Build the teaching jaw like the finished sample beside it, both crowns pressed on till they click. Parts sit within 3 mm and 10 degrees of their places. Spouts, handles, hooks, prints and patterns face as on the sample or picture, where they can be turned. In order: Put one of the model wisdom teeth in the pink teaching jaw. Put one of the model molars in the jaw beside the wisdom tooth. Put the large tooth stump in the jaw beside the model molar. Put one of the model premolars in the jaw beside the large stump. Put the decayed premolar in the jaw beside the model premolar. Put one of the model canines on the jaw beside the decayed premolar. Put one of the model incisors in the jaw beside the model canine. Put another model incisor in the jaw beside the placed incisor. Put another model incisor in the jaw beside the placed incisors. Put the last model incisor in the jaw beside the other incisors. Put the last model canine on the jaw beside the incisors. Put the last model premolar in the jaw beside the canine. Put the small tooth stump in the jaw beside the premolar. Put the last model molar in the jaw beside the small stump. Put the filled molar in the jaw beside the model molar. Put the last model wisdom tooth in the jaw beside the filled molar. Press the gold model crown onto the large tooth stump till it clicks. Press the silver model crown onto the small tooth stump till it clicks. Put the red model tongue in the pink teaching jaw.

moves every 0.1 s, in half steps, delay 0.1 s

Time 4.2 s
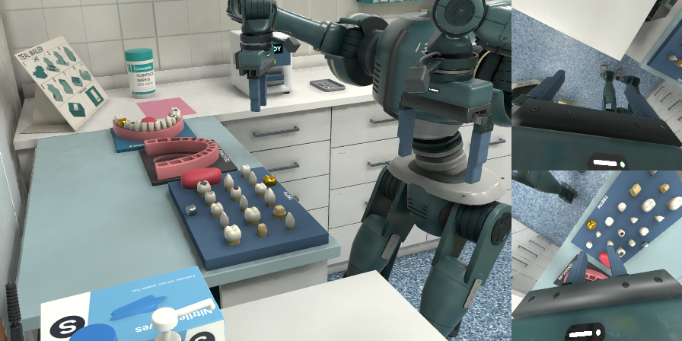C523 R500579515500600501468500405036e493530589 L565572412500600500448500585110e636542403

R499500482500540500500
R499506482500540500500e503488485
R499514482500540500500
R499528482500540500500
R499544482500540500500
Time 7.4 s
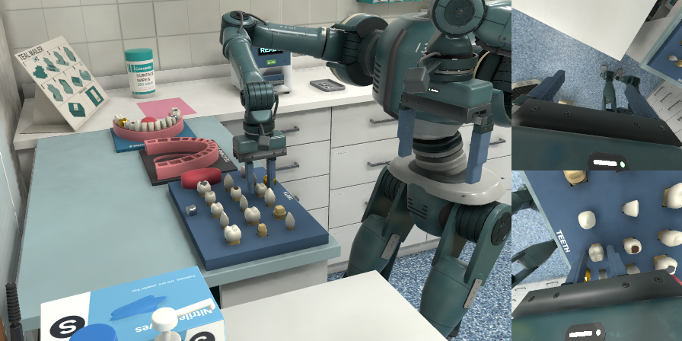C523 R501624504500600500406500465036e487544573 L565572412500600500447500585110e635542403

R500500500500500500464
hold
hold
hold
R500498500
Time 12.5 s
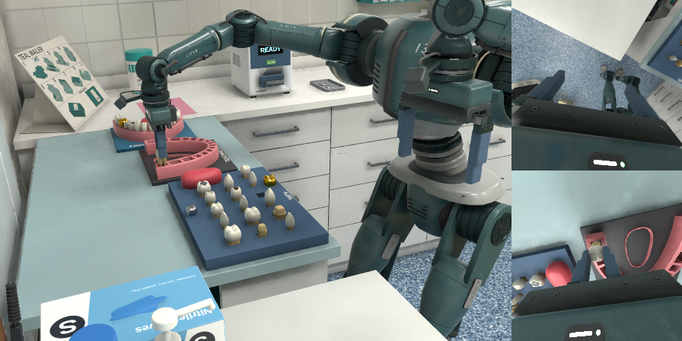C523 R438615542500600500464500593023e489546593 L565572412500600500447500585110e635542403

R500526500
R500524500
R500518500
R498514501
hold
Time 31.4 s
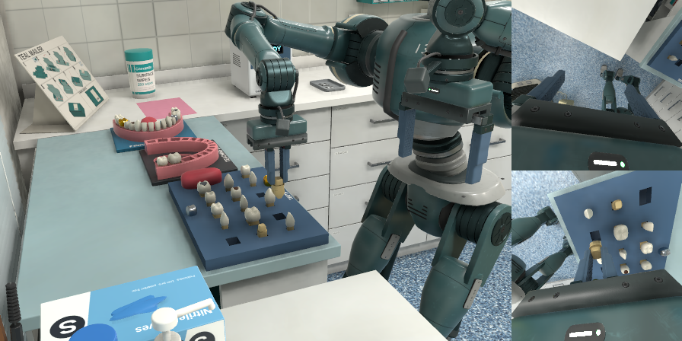C523 R509605479500600500405500468017e494537550 L565572411500600500447500585110e635542403

R457474554499526498500
R447490566502532499500
R440498574502538499500
R440500577500540500500
R440502577500540500500
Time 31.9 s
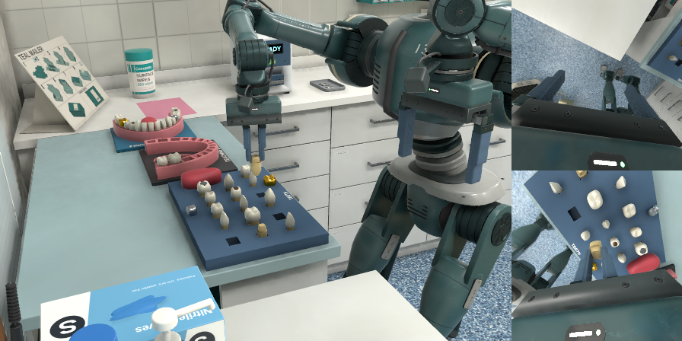C523 R497600495500600500400500495017e491533566 L565572411500600500447500585110e635542403

R440500577500538500500e500500575
R439500575500538500500e504500573
R440500577501538502500e506504570
R440500577503538501500e507508567
R438500578502540499500e510510563
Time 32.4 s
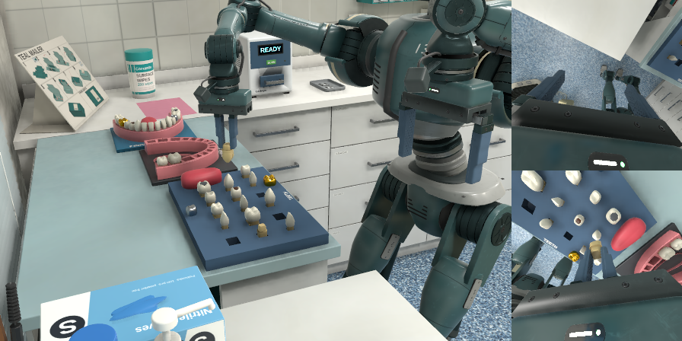C523 R481600515500600500405500530017e491534586 L565572411500600500447500585110e635542403

R440500577500540500500
R440500577500538500500
R440498577501538502500
R440500577501538502500
R442500573500538500500
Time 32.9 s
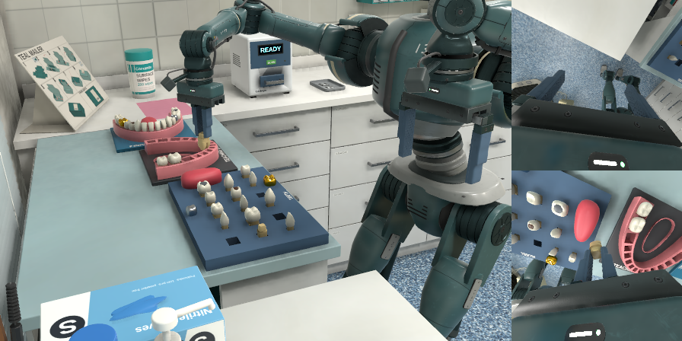C523 R465600535500600500421500562017e494538602 L565572411500600500447500585110e635542403

R448500567502534499500
R457502554502526499500
R468506538501520502500e509500516
R481510524501512502500
R492510511
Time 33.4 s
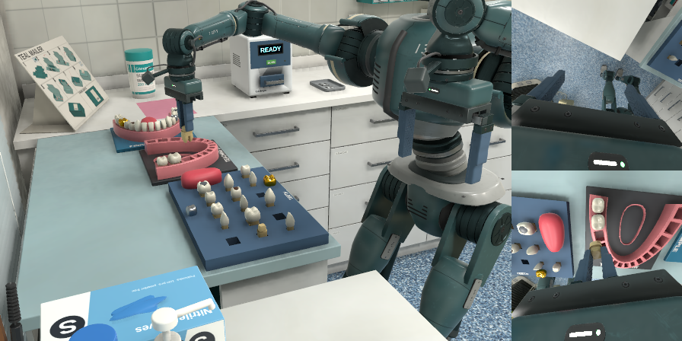C523 R454601549500600500439500579017e497541610 L565572411500600500447500585110e635542403

R497510504
R500510500500500500500
hold
hold
R500500500
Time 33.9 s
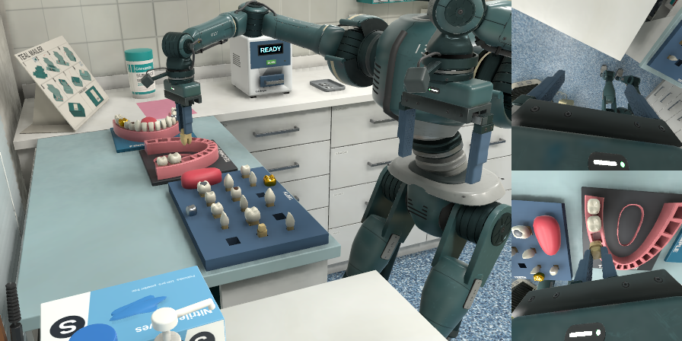C523 R453603550500600500440500580017e497541610 L565572411500600500447500585110e635542403

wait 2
R500508500
R500516500
R498528501
R498538501
R500544500
R500546500
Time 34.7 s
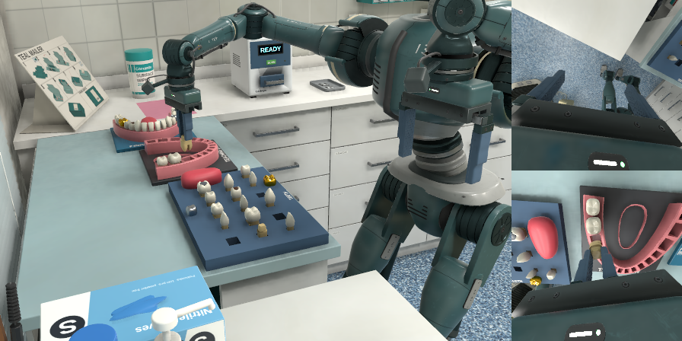C523 R453609550500600500440500580017e496543610 L565572411500600500447500585110e635542403

R500542500
R500536500
R499528498
R500524500
R500520500
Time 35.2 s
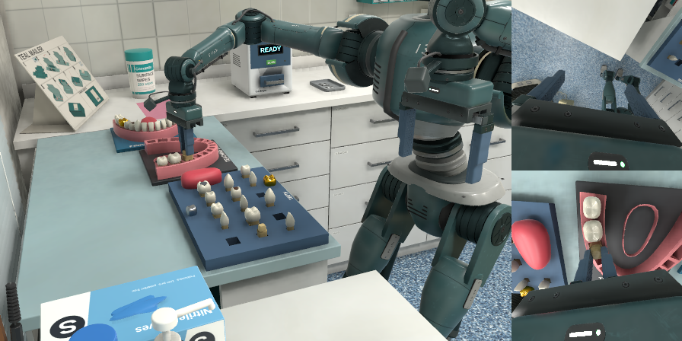C523 R453618550500600500440500580017e495546609 L565572411500600500447500585110e635542403

R500518500
hold
hold
R500506500
R500502500
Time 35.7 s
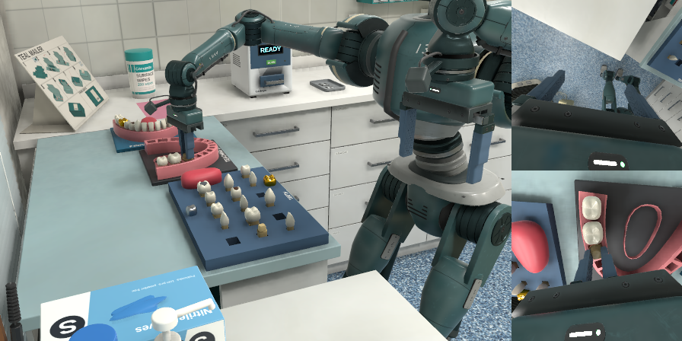C523 R453620550499600500440499580017e495547609 L565572411500600500447500585110e635542403

hold
hold
R500500500500500500518
hold
R500498500
R500496500
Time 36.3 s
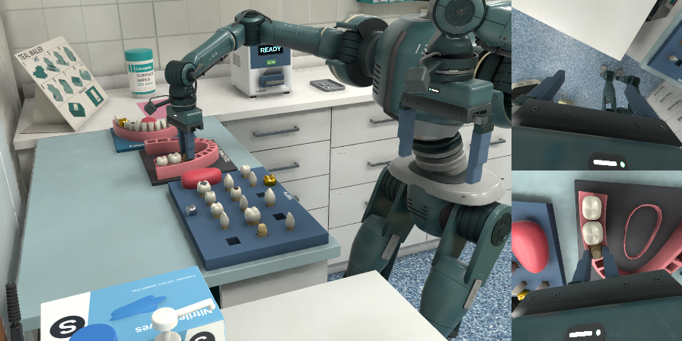C523 R453620550500600500440500580021e495547609 L565572411500600500447500585110e635542403

R500490500
R500484500
R500464500
R501448497e506476503
R503452489500494500500
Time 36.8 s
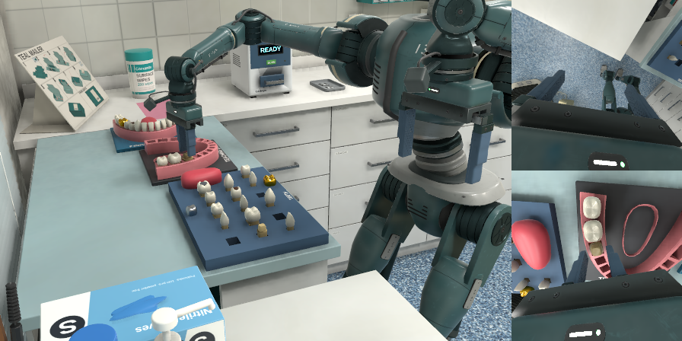C523 R453616550500600500440500580035e496546610 L565572411500600500447500585110e635542403

R508470477500486500500
R511486466500478500500
R515496453500470500500
R519500444500464500500
R521500438500462500500
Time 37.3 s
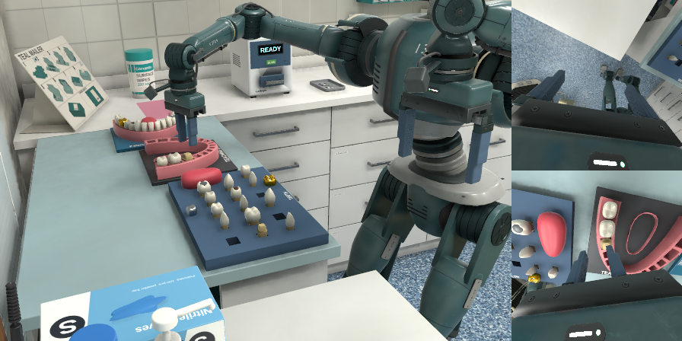C523 R455609543499600500429500570035e494542606 L565572411500600500447500585110e635542403

R523500437499460498500
R522502440499460498500
R521500438500460500500
R521500438500460500500
R521500438500460500500
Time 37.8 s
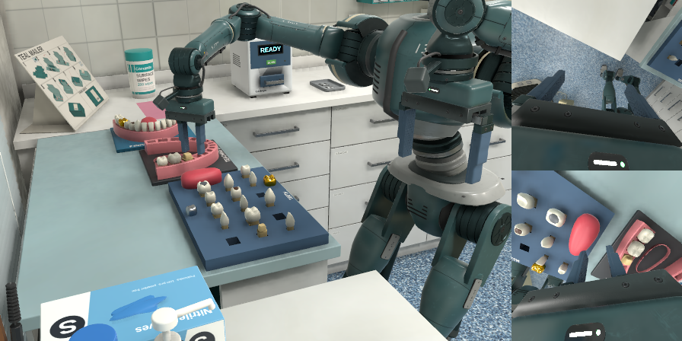C523 R461609527500600500409500540035e491541595 L565572411500600500447500585110e635542403

R521500438500460500500e493492449
R521500438500460500500
R521500438498460501500
R522502440498462501500
R521500438500460500500
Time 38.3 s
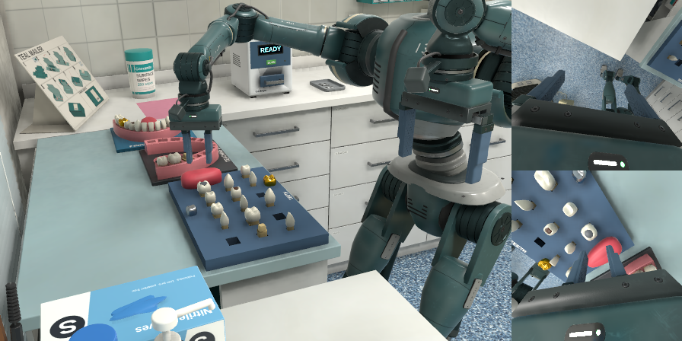C523 R466609513500600500400500508035e489540581 L565572411500600500447500585110e635542403

R522502440500462500500
R519504444500464500500
R516510455500470500500
R511516466500478500500
R507520480498486501500
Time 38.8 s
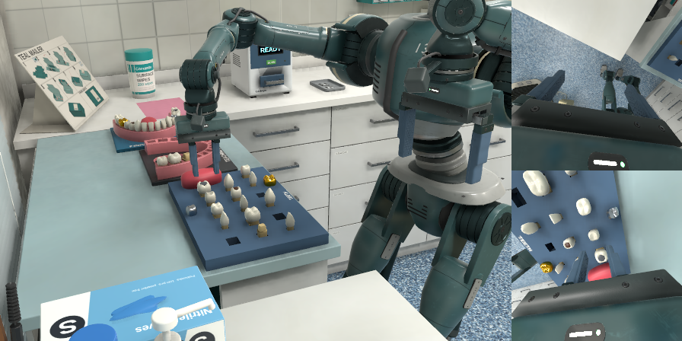C523 R471610496500600500404500472035e488542568 L565572411500600500447500585110e635542403

R504520491
R501516497500498500500
R500514500
hold
R500504500
